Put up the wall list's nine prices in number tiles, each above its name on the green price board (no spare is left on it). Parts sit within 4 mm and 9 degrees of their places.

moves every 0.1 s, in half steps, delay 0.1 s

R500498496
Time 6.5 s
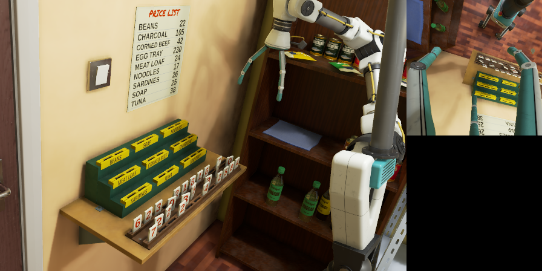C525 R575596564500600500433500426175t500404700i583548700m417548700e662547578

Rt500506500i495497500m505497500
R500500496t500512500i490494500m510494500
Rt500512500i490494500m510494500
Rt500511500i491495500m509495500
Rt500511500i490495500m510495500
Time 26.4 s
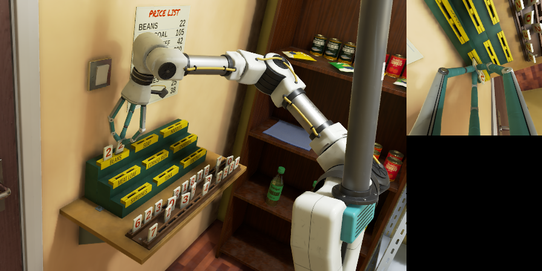C525 R463632495479597510499511401001t500497699i510506699m496503699e567570515

R496512500
R492510501
R490506503
R490506503
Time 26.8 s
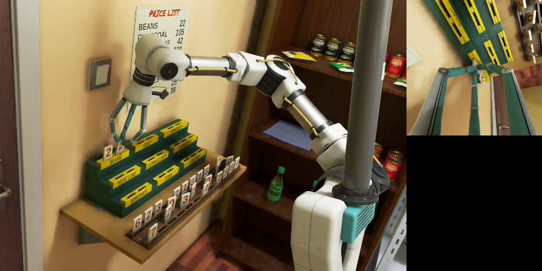C525 R463633496477597508500508400001t500497699i510506699m496503699e568572516

hold
hold
R498500498
hold
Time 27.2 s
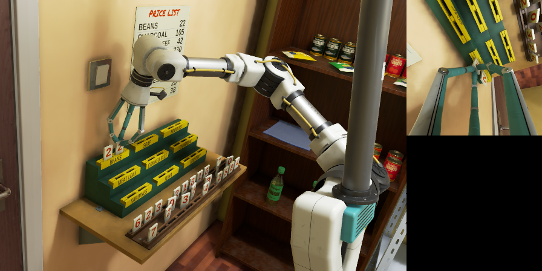C525 R462634497477597508500508400001t500497699i510506699m496503699e567573516

hold
hold
Rt500510496i487492495m512492494
R500500496t500503499i496497499m504497499
R500502498t500499500i501500500m499500500
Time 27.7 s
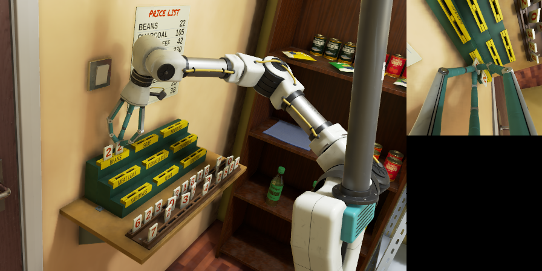C525 R462634497477597508500508400001t500497699i510506699m496503699e567573516

Rt500499500i501501500m499501500
Rt500499500i501501500m499501500
R502496496t500498500i501501500m498501500
R502486496t500493500i504503500m495503500
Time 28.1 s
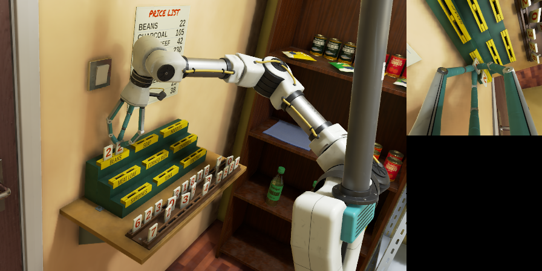C525 R462635497477597508500508400006t500494700i512507699m493505700e567573516

R501472494t500484500i510506500m490505500
R509450487t500487500m491505500e503480490
R521438471t500494500i504502500e513470490
R542462445500500498500i499499500e518472498
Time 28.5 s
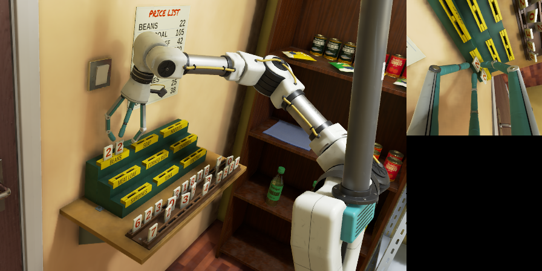C525 R462631496477597508500508400030t500479700i521513699m484510700e567572515

R563502418i497498500e525480509
R575546403499500494500i497498500e524494515
R583566396e522496516
R584576392501500494500
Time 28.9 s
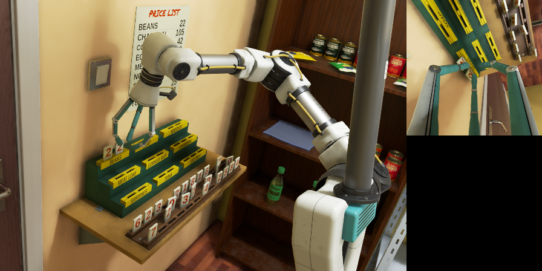C525 R471631485478597508500508400028t500480700i518511699m483510700e570567516

R584582392501500494500
R582586394501500492500
R579592400e488514499
R565596418499500494500e484520500
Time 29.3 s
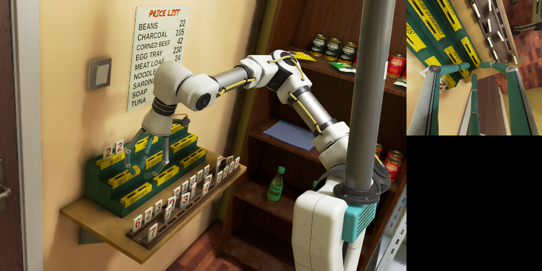C525 R484644469481598509501509400028t500480700i518510699m483510700e572567517

R547594440e480524500
R530580462500498496500
R514560478
R507536489
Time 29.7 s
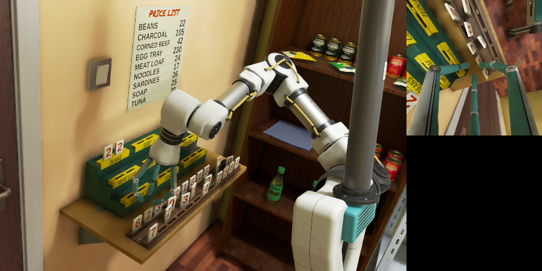C525 R491657461483598509501510400028t500480700i518510699m483510700e569570516

hold
hold
hold
hold
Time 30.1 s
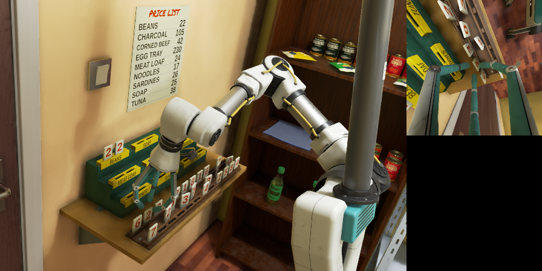C525 R492661460484598509502509400028t500480700i518510699m483510700e568572517

R498514500500504500500t500503500i498499500m503498500
R496530500500508500500t500505500i496498500m505497500
R496536500t500505500i496498500
R496532498t500505500i496498500m505497500
R500520498t500505500i496498500m505497500
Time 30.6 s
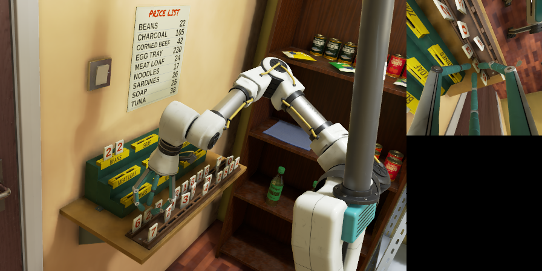C525 R491664460484598509499509400019t500485700i514509699m487508700e567574517

R500512498t500505500i496498500m505497500
R500506498t500505500i496497500m505497500
Rt500505500i496497500m505497500
R500494496t500505500i501500500m505497500
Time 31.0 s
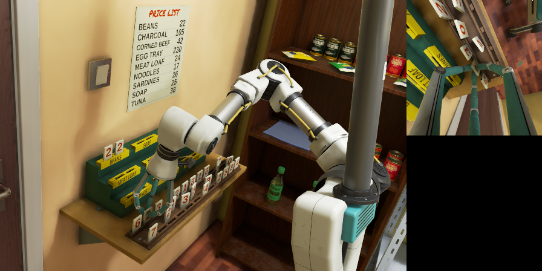C525 R491667460484598509498509400007t500491700i510506699m492504700e566575517

R500482498t500502499i498499499m503499499
R498460502t500506497i492495497m508496496
R495438513t500510495i484491494m514492493e518472500
R488420540500500498500t500513494i481489492m518490491
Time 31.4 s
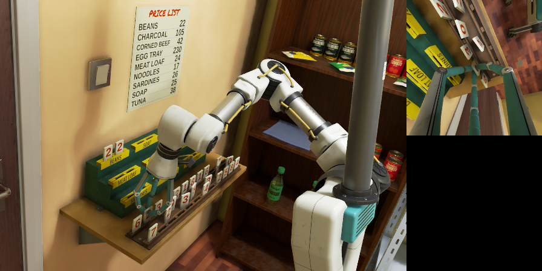C525 R491664460484598509498509400003t500494699i510506699m495503700e567574517

R482412567498500496500
R473416596
R469422614497500494500
R466428627497500494500e531500523
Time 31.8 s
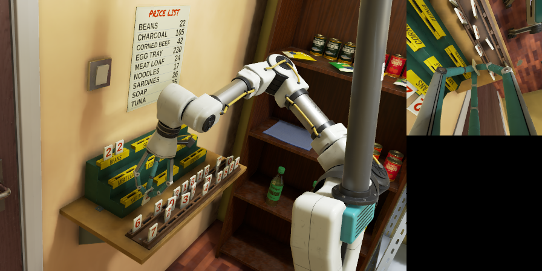C525 R489653468485599508498508400001t500495698i509506699m496502699e571571519

R465432631497500492500e522502516
R463432633497500494500e511502511
R463434633497500494500e503506506
R463434633497500494500e492506501
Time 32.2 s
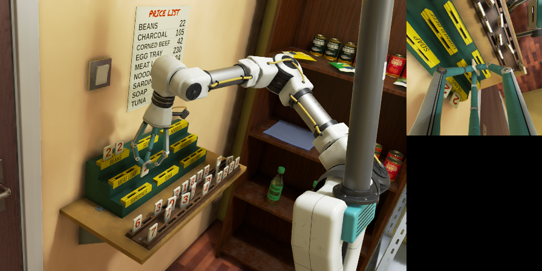C525 R483642490489599506499506400001t500495698i509506699m496502699e576571522

R465436629497500494500e483506494
R469444618e481508490
R472458602500500496500e474510487
R480478575
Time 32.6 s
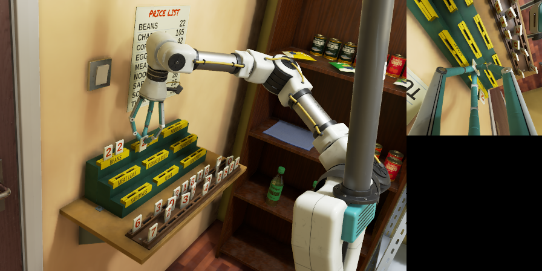C525 R478634508492600504499504400001t500495698i509506699m496502699e574571521

R487496544
R494506521
hold
hold
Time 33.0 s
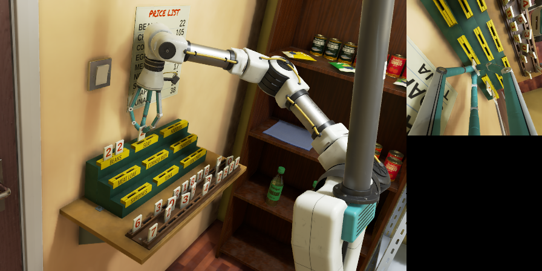C525 R475632518493600504499504400001t500495698i509506699m496502699e572573520

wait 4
R502496496
hold
hold
R502500498494498503500
R504504500491498505500
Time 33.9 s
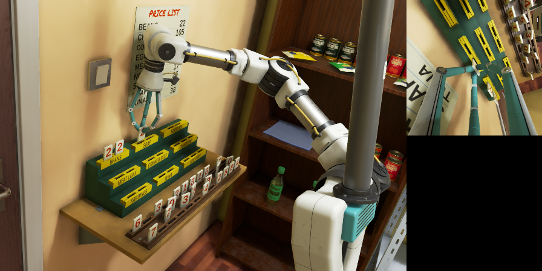C525 R475632518493600504499504400001t500495698i509506699m496502699e572573520

R504512502
R504516500
R500518498
R496516498
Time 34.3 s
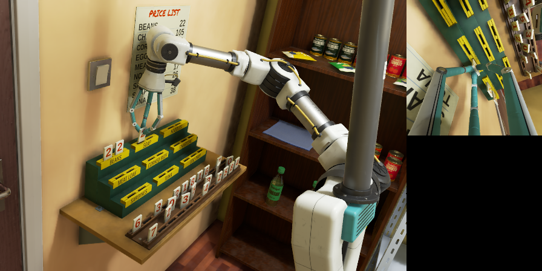C525 R475634518491600500500500400001t500495698i509506699m496502699e574575523

hold
R498506498
hold
hold
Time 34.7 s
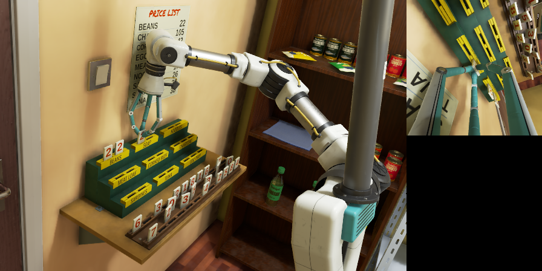C525 R475636518490600500500500400001t500495698i509506699m496502699e573576523

hold
R500500498t500506498i491495496m508495496
Rt500501500i500500501m500500501
R500502498t500499500i501500500m499500500
Rt500498500i501500500m499501500
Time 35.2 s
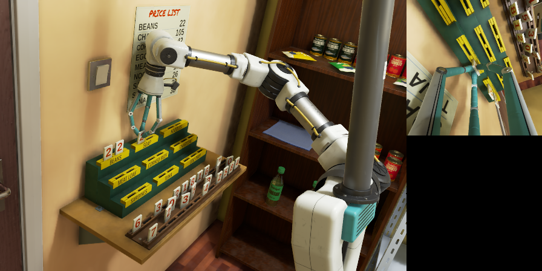C525 R475636518490600500500500400004t500494698i511507700m495503700e573576523

Rt500498499i501501499m499501499
R502494496t500498500i502501500m498502500
R502486496t500491501i507504500m490506500
R502474496t500489501i507504500m489506500
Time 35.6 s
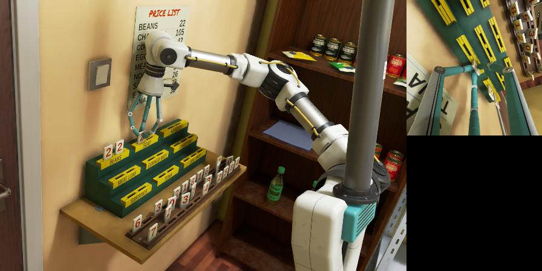C525 R475637518490600500500500400009t500491698i513508700m493505699e573576523

R506454495t500491501i504502500e499482490
R517442490500498500500e507476493
R544458479502496502500e538474514
R574486465502492504500t500499500e571486538
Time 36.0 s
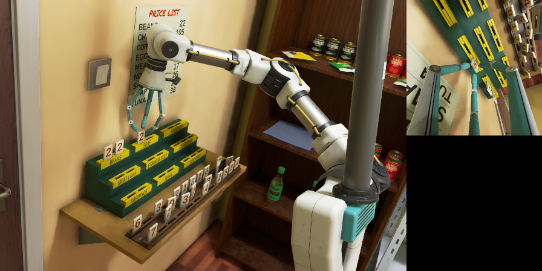C525 R476631518490600500500500400028t500481699i518511700m483510699e574574522

R598526456504490504500e593500554
R609552453505486506500e606514560
R613570451504486504500e599522557
R613578449504486504500e599528551
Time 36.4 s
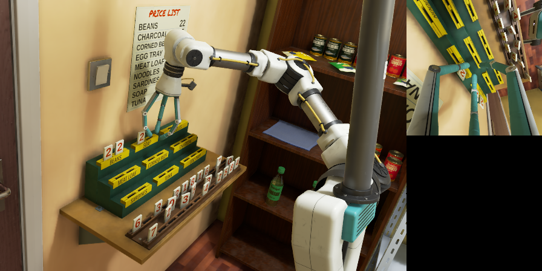C525 R489634513488599502506503400028t500480699i518510700m483510699e586572529

R611580449504486504500e592530546
R611580449504486504500
R611578449504486504500
R607576451504486504500
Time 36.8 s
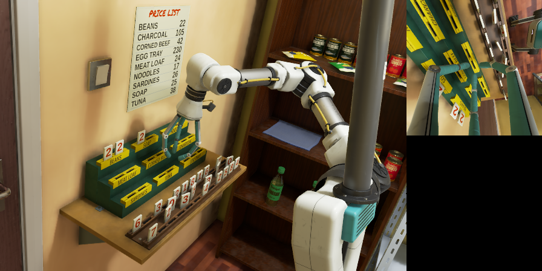C525 R506646506485599504513506401028t500480699i518510700m483510699e601576536

R596570457504486504500
R580560463504488504500e561528519
R555548473
R532538482
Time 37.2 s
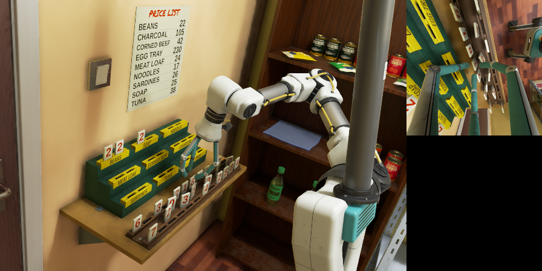C525 R520657500482598506519509402028t500480699i518510700m483510699e612581541

R515524490500498500500
hold
hold
hold
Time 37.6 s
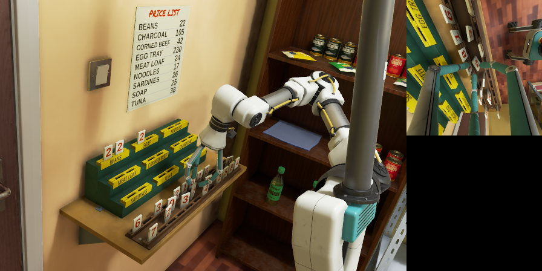C525 R523661499482598505520509403028t500480699i518510700m483510699e615583542

hold
R498514498t500502500i497498500m502499500
R496528500500498500500t500505500i495497500m504498500
R496534498i495497500
R498530498t500505500i495497500m504498500
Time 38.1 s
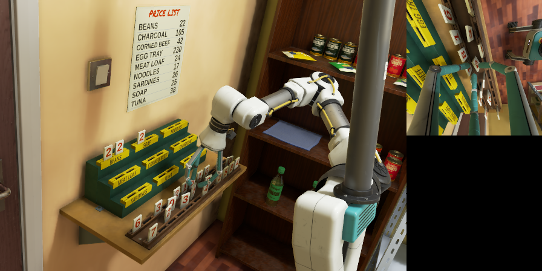C525 R523662499482598505521509403023t500482699i515509700m484509699e614584542

R498518498t500505500i495497500m504498500
R500510498t500505500i495497500m504498500
Rt500505500i495497500m504498500
Rt500501500i499500499m504498500
